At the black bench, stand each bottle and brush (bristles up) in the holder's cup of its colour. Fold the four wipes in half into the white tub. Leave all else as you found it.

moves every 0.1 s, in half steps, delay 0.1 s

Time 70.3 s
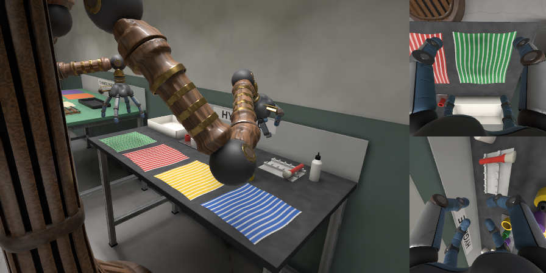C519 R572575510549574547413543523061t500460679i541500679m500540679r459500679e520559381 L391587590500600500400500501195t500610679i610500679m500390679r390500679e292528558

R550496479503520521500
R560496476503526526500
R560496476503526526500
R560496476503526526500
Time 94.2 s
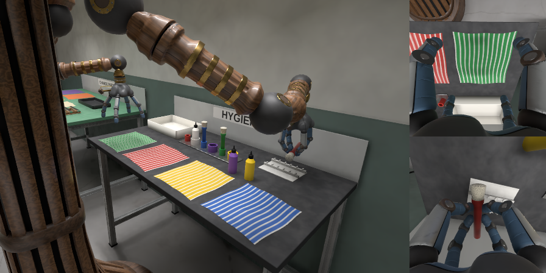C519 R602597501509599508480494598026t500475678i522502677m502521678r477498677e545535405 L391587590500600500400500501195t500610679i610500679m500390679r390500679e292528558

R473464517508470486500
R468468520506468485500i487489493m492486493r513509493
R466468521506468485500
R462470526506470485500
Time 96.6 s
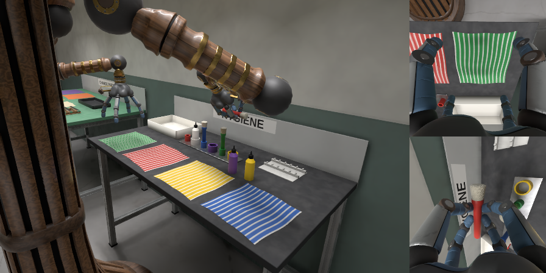C519 R542570549552571548415549518027t500475678i523502677m502522678r477498677e549527420 L391587590500600500400500501195t500610679i610500679m500390679r390500679e292528558

hold
R486496508499496494500
R469496522497490486500
R450496534496486480500
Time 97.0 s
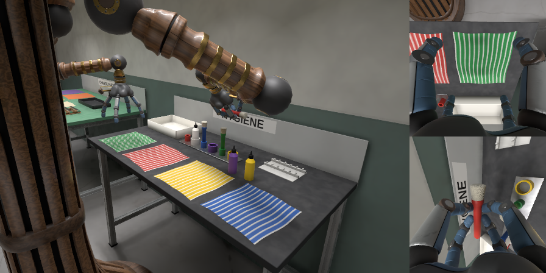C519 R541570549552570549416551517027t500475678i523502677m502522678r477498677e549527421 L391587590500600500400500501195t500610679i610500679m500390679r390500679e292528558

R439496543495482475500
R432496547493480472500
R433496549492480470500t501512494r513511493
R436498545492482470500
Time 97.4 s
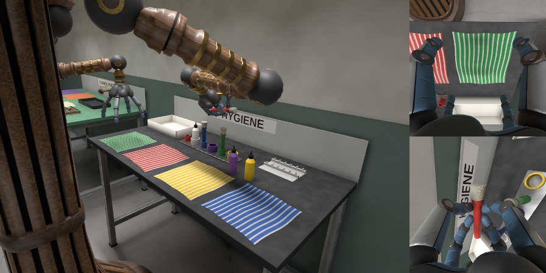C519 R526569561558561554427568502027t500476678i523502677m502522678r477498677e548523436 L391587590500600500400500501195t500610679i610500679m500390679r390500679e292528558

R437500544493482472500
R437502544492482473500
R439502543491484471500e463474589
R441504542490486469500
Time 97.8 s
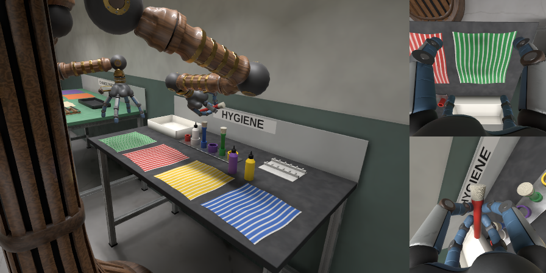C519 R513569571563551558444582488027t500476678i523502677m502522678r477499677e542519455 L391587590500600500400500501195t500610679i610500679m500390679r390500679e292528558

R443508541490486469500
R443508538491486471500
R446510535490486469500
R450510534490488469500
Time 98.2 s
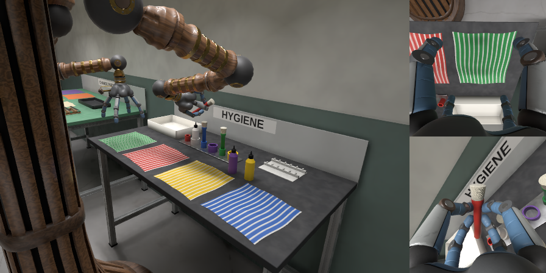C519 R500571581568540561467591477027t500476678i523502677m502522678r477499677e532515473 L391587590500600500400500501195t500610679i610500679m500390679r390500679e292528558

R454514532490488469500
R456516531490488469500
R458516528488490470500
R463518523487492468500t501512494
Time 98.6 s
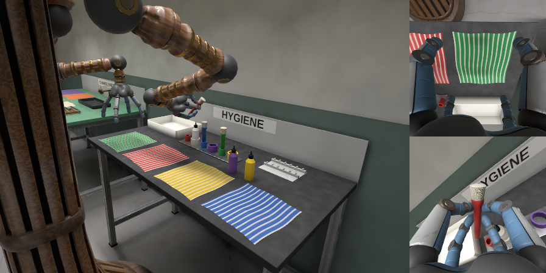C519 R490574589571529564492594467027t500476678i523502677m502522678r477499677e520513486 L391587590500600500400500501195t500610679i610500679m500390679r390500679e292528558

R466522521489494467500t501512493
R468524520489494467500t501512493
R471526518487494468500t501512494
R479530516487496468500t501512494
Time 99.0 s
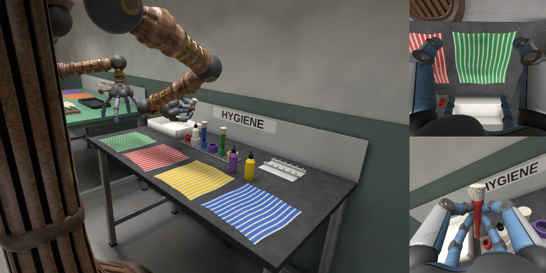C519 R483579595574516566518589458026t500476677i523502677m502522678r477499677e506514496 L391587590500600500400500501195t500610679i610500679m500390679r390500679e292528558

R483534511488498470500t501512494
R489534509489498472500t501512494
R494532506490500474500t501512494
R496530505492500477500t501512494
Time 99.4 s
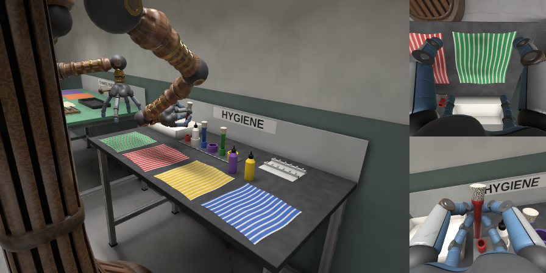C519 R480586598575505566538578451027t500476678i523502677m502522678r477499677e493518501 L391587590500600500400500501195t500610679i610500679m500390679r390500679e292528558

R495530503494500481500t501512494
R497532502495500487500t501512494
R499534498t501512493m489485492
R499526498t501512493
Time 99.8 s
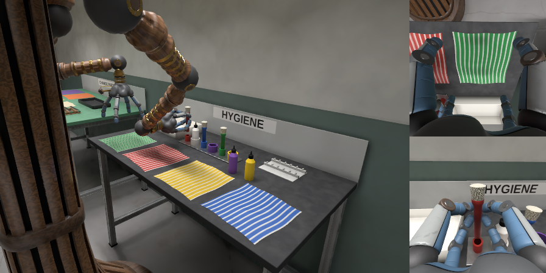C519 R479594600576498565548570447027t500476678i523502677m502522678r477499677e484524502 L391587590500600500400500501195t500610679i610500679m500390679r390500679e292528558

R500518496t501512494e482510501
R500508496500500500500t501512494
Rt501512494
Rt501512494
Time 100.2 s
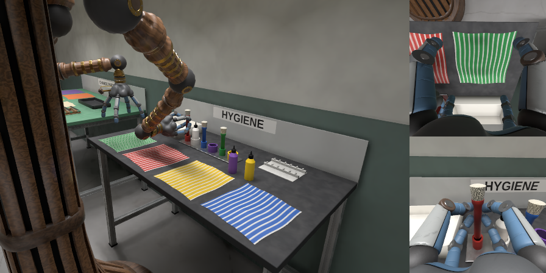C519 R479598599576498565548570447026t500476678i523502677m502522678r477499677e481527502 L391587590500600500400500501195t500610679i610500679m500390679r390500679e292528558

Rt501512494
Rt501512494
R501498497t501512494
R501502497t501512494
R501506497t501512494
R498506497t501512494
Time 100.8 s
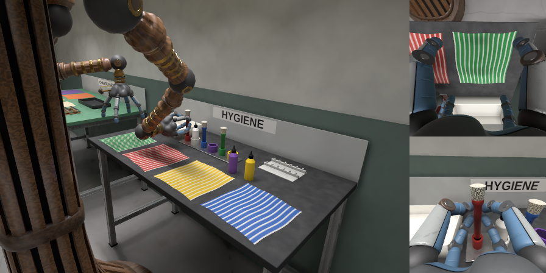C519 R480598599576498565548570447026t500476678i523502677m502522678r477499677e481527501 L391587590500600500400500501195t500610679i610500679m500390679r390500679e292528558

R500506496t501512494
R501508497t501512494
R501508497t501512494
R500506496t501512494
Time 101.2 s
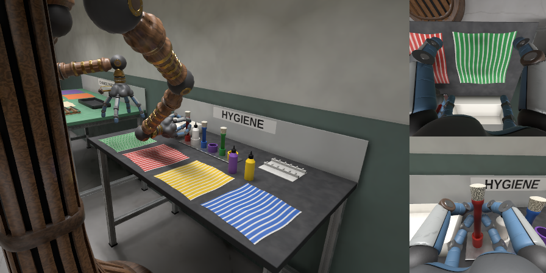C519 R480600599576498565548570447026t500476678i523502677m502522678r477499677e479528501 L391587590500600500400500501195t500610679i610500679m500390679r390500679e292528558

R500504496t501512494
R501502497t501512494
R501500497t501512494
Rt501512494
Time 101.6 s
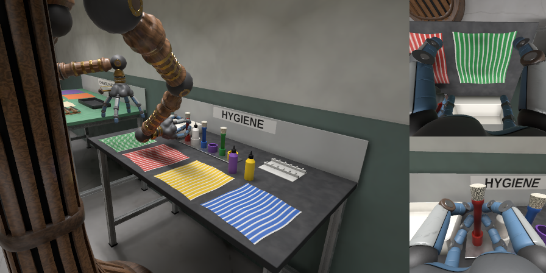C519 R480602599576498565548570447026t500476678i523502677m502522678r477499677e478529501 L391587590500600500400500501195t500610679i610500679m500390679r390500679e292528558

Rt501512494
Rt501512494
Rt501512494
R499500498t501512494
R499504498t501512494
R500510496t501512493
R500512496t502512493
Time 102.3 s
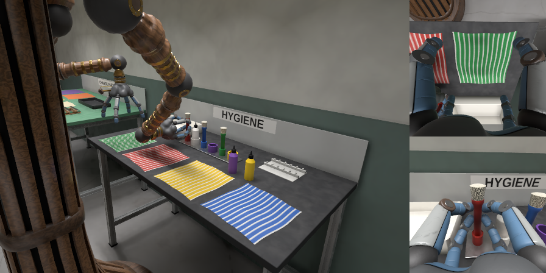C519 R479602599576498565548570447026t500476678i523502677m502522678r477499677e478530500 L391587590500600500400500501195t500610679i610500679m500390679r390500679e292528558

R499512498t501512493
R499512498t501512494
R501510497t501512494
R500506496t502512494
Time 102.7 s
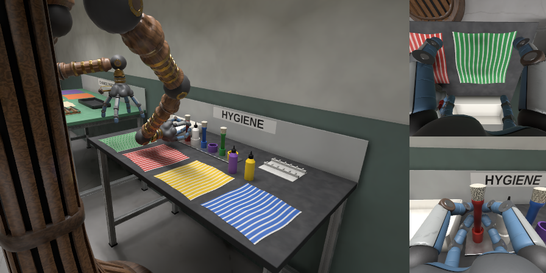C519 R479606600576498565548570447026t500476677i523502677m502522678r477499677e476532500 L391587590500600500400500501195t500610679i610500679m500390679r390500679e292528558

Rt502512494
R501498497t502512494
Rt502512494
Rt502512494
Rt501509495i490492495m496489494r510508495
Rt500503498i496497498m497496498r503503498
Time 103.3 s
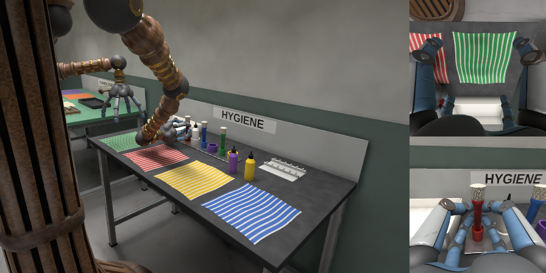C519 R479607599576498565548570447026t500476678i523502677m502522678r477499677e475533499 L391587590500600500400500501195t500610679i610500679m500390679r390500679e292528558

Rt500499500i501500500m500501500r499500500
Rt500499500m499501500
Rt500498500i502499500m499502500r498501500
Rt500498500i502499500m499502500r497501500
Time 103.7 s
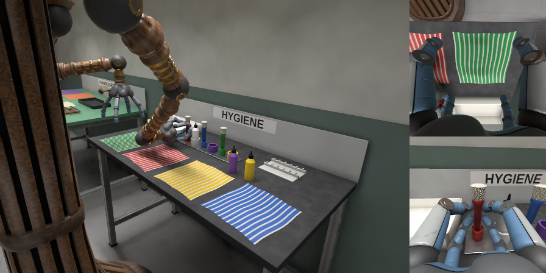C519 R479607599576498565548570447029t500474678i524503678m503523678r476498677e475533499 L391587590500600500400500501195t500610679i610500679m500390679r390500679e292528558

Rt500494500i507498500m498508500r493501500
Rt500492501i509497501m498510500r492502501
Rt500495501i507498501m498507500r495501501
hold
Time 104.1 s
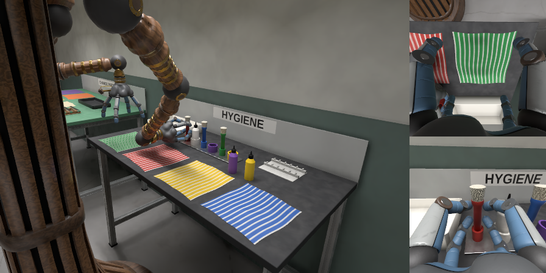C519 R479607599576498565548570447043t500468678i530501678m501530678r469499678e475533499 L391587590500600500400500501195t500610679i610500679m500390679r390500679e292528558

hold
hold
R493498492r499500500
R487498484
R479498479
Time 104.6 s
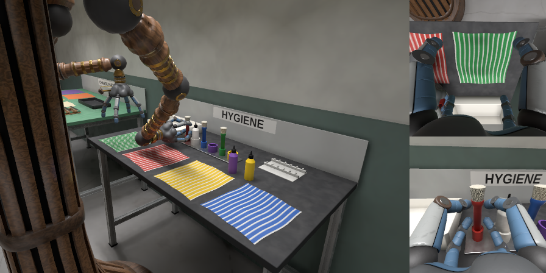C519 R479607599576498565548570447048t500466679i534500679m500533678r467500678e475533499 L391587590500600500400500501195t500610679i610500679m500390679r390500679e292528558

R475496475r500500501
R474492473
R474488473
R475484475
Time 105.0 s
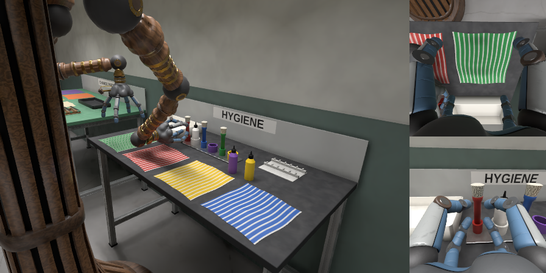C519 R474606594576498566548570447048t500466679i534500679m500533678r466500679e475533499 L391587590500600500400500501195t500610679i610500679m500390679r390500679e292528558

R476484477
R487490484
hold
hold
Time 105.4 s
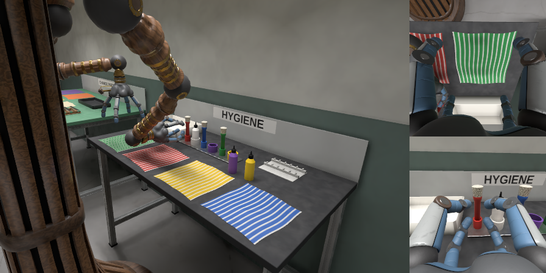C519 R469604590576498565547570447048t500466679i534500679m500533678r466500679e476532500 L391587590500600500400500501195t500610679i610500679m500390679r390500679e292528558

hold
R503476494506500515500t500497500i503500500m500503501r497500500
R508454489512502530500t500493500i507500500m500508501r493500500e555466504
R512444489513502536500e567460502
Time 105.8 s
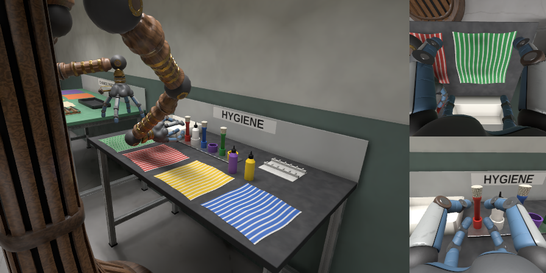C519 R469602590576500565544573448049t500465679i534500679m500534679r466500679e479531500 L391587590500600500400500501195t500610679i610500679m500390679r390500679e292528558

R511448487513502536500e565468494
R514454483515504535500e563476486
R514458481515506535500
R518466479515506535500
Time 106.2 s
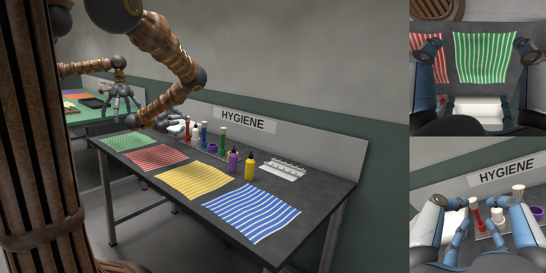C519 R472592587575515565521587456062t500459679i540500679m500541679r460500679e494523498 L391587590500600500400500501195t500610679i610500679m500390679r390500679e292528558

R521470477515508535500
R524472473515508535500
R525474470514510533500
R527478467514510533500
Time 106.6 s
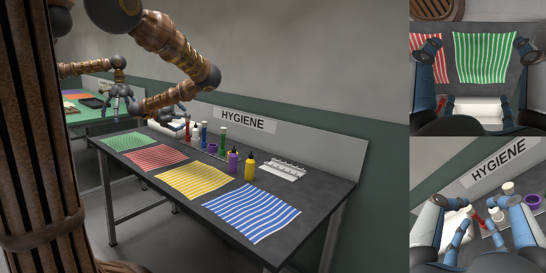C519 R476586583572528563493594465062t500459679i540500679m500541679r460500679e508522491 L391587590500600500400500501195t500610679i610500679m500390679r390500679e292528558

R529480466514512533500
R532478464513514532500
R531480462513514532500
R532482459511514533500
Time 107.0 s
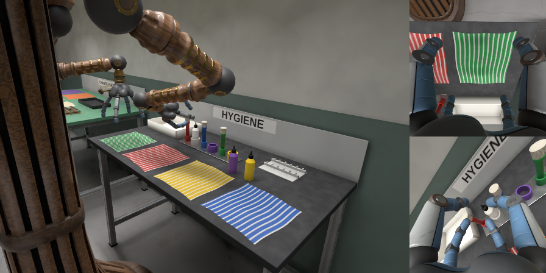C519 R482582575569541560466591477062t500459679i540500679m500541679r460500679e519525480 L391587590500600500400500501195t500610679i610500679m500390679r390500679e292528558

R536484457511516533500
R537484456511518533500
R538486454510518531500
R538486454510518531500e530520435
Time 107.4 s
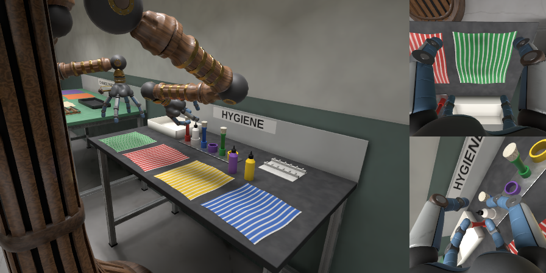C519 R489579568564551557445583488062t500459679i540500679m500541679r460500679e529530466 L391587590500600500400500501195t500610679i610500679m500390679r390500679e292528558

R537488452510520531500
R539488451509522529500
R541490450508522530500
R541490450508522530500
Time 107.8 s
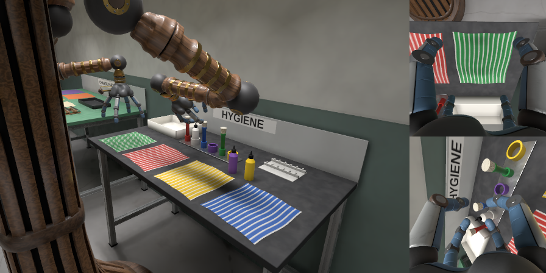C519 R498576556558563552424565506062t500459679i541500679m500541679r460500679e535535450 L391587590500600500400500501195t500610679i610500679m500390679r390500679e292528558

R541490450508524530500
R541492450507526528500
R539494451504526528500
R539496451504526528500
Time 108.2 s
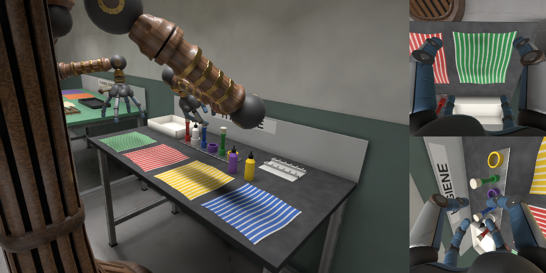C519 R507575545551573546414545524062t500459679i541500679m500541679r460500679e536542434 L391587590500600500400500501195t500610679i610500679m500390679r390500679e292528558

R539496451506526527500
R539496451503528526500
R539498451502528524500
R537500452502528524500
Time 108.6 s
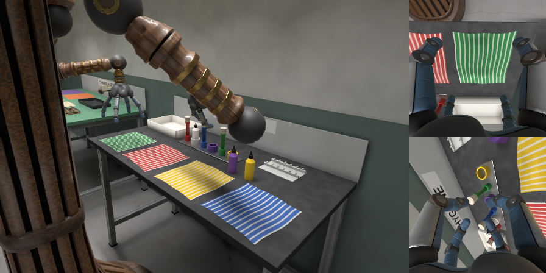C519 R515575535543582539413525542062t500459679i541500679m500541679r460500679e534549421 L391587590500600500400500501195t500610679i610500679m500390679r390500679e292528558

R537500455500530525500
R535502456500530525500
R533504456499530523500
R532504459498532522500e492506482
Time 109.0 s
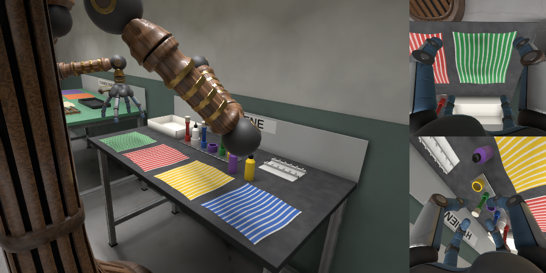C519 R522575526535588532420510559062t500459679i541500679m500541679r460500679e529555412 L391587590500600500400500501195t500610679i610500679m500390679r390500679e292528558

R530506460498532522500e516484480
R531506462497532520500e533468477
R528508464496532521500e537462480
R525508468496532521500e536460482
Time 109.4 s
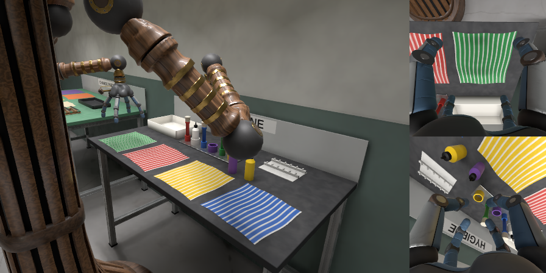C519 R529577516526594523438497578062t500459679i541500679m500541679r460500679e530554406 L391587590500600500400500501195t500610679i610500679m500390679r390500679e292528558

R523510471495532519500e537460484
R521514472494532517500e536458487
R518514474492534518500e534456488
R516518480492534518500e533456493
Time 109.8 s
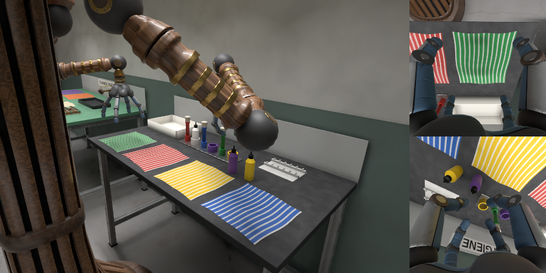C519 R534580509517598514460493592062t500459679i541500679m500541679r460500679e538545402 L391587590500600500400500501195t500610679i610500679m500390679r390500679e292528558

R514522483492534518500e532456496
R511526487491534517500e530456501
R509526488492532514500e530454504
R507522492492526511500e524462505
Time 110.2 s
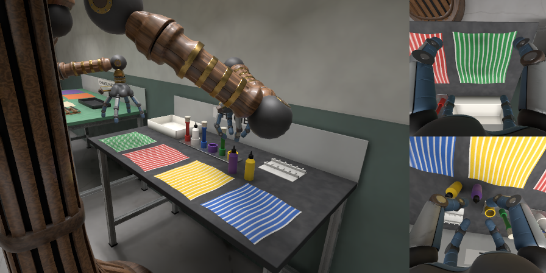C519 R537585506506600505487496599062t500459679i541500679m500541679r460500679e545536401 L391587590500600500400500501195t500610679i610500679m500390679r390500679e292528558

R505514493496518509500e510482506
R502506495498510505500
hold
hold
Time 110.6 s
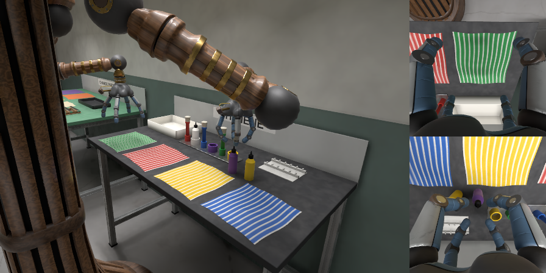C519 R538589505500600500502500600062t500459679i541500679m500541679r460500679e548531401 L391587590500600500400500501195t500610679i610500679m500390679r390500679e292528558

R498504497
R498512497
R500522496
R500528496
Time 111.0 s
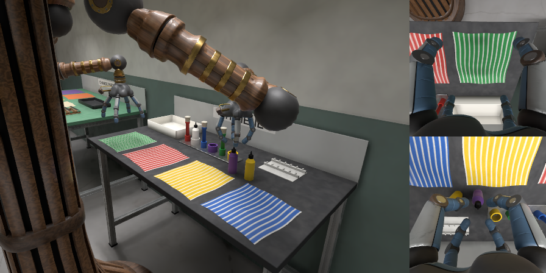C519 R538590504500600500502500600062t500459679i541500679m500541679r460500679e547532401 L391587590500600500400500501195t500610679i610500679m500390679r390500679e292528558

R498536497
R498542497
R499544498
R499544498
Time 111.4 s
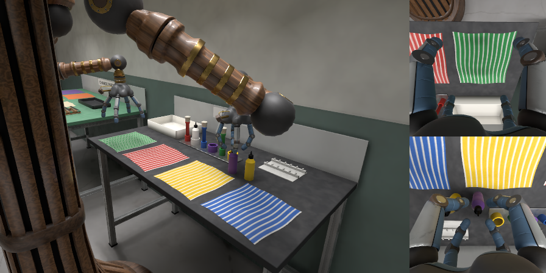C519 R537597504500600500502500600062t500459679i541500679m500541679r460500679e545535400 L391587590500600500400500501195t500610679i610500679m500390679r390500679e292528558

R501542497
R501542497e494510501
R498538497
R501530497
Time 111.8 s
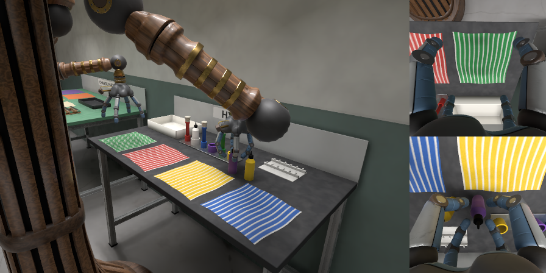C519 R538608504500600500502500600062t500459679i541500679m500541679r460500679e543539400 L391587590500600500400500501195t500610679i610500679m500390679r390500679e292528558

R501522497
R499514498
R499508498
hold
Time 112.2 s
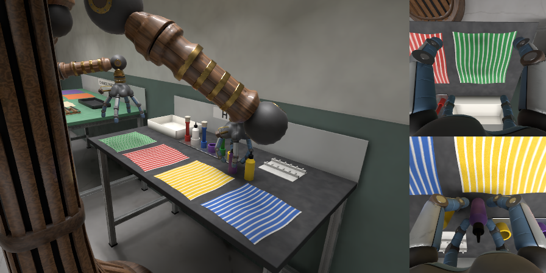C519 R538613504500600500502500600062t500459679i541500679m500541679r460500679e541541400 L391587590500600500400500501195t500610679i610500679m500390679r390500679e292528558

hold
hold
Rt500505500i495500500m500494500r506500500
hold
Rt500505500i495500500m500494499r506500499
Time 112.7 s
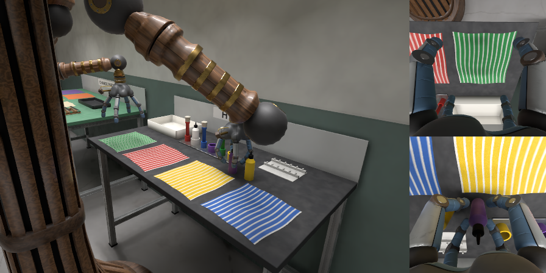C519 R538614504500600500502500600057t500462679i538500679m500538679r462500679e541541400 L391587590500600500400500501195t500610679i610500679m500390679r390500679e292528558

Rt500505500i495500500m500493499r506500499
Rt500505500i495500500r506500500
Rt500505500i495500500m500495500
Rt500505500i495500500m500495500r505500500
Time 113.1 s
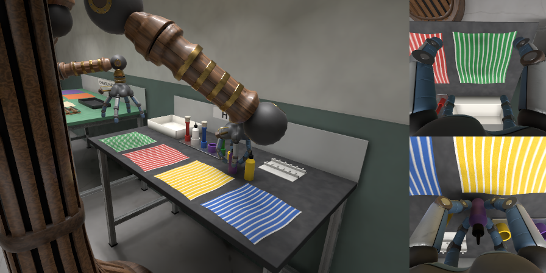C519 R538614504500600500502500600045t500468679i533500679m500532679r468500679e541541400 L391587590500600500400500501195t500610679i610500679m500390679r390500679e292528558

Rt500505500i495500500m500495500r505500500
Rt500505500i495500500m500498500r506501500
Rt500501499i499500499r502501499
Rt500503498i494500497m499493497r506500497
Rt500506497i490500495m499488495r510500495
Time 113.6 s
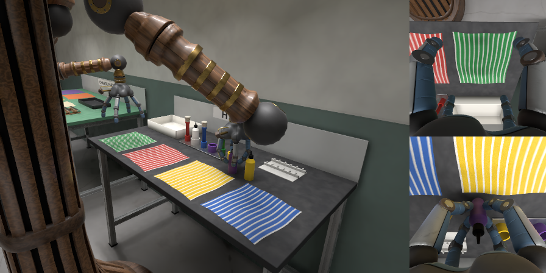C519 R538614504500600500502500600037t500473679i529500680m501529680r473500680e541541400 L391587590500600500400500501195t500610679i610500679m500390679r390500679e292528558

Rt500508496i488500494m499487493r513500493
Rm500488494r512501494
Ri489500495
Rm500489495
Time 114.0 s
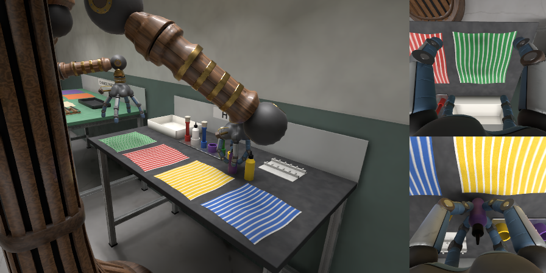C519 R538614504500600500502500600034t500473678i527500678m500527678r473499679e541541400 L391587590500600500400500501195t500610679i610500679m500390679r390500679e292528558

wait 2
R500488496
R500478496
R499470498
R499460498
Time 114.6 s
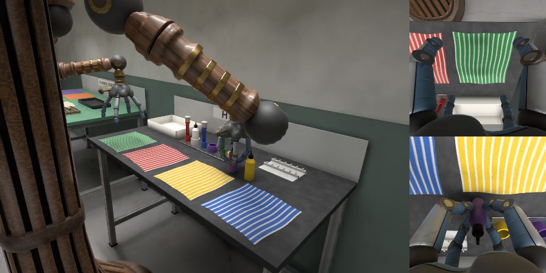C519 R538611504500600500502500600034t500473678i527500678m500527678r473499679e542540399 L391587590500600500400500501195t500610679i610500679m500390679r390500679e292528558

R499450498
R497442502
R485438515e519474526
R474440528
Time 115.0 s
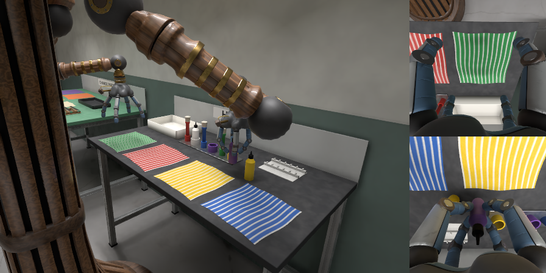C519 R537600505500600501502499600034t500473678i527500678m500527678r473499679e544537400 L391587590500600500400500501195t500610679i610500679m500390679r390500679e292528558

R462454542
R454470553
R450480558
R450484558e498492574
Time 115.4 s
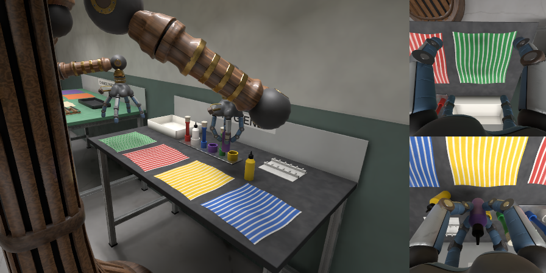C519 R528591515500600500502500600034t500473678i527500678m500527678r473499679e546534411 L391587590500600500400500501195t500610679i610500679m500390679r390500679e292528558

R449484556
R450482558
R450484558
R450484558
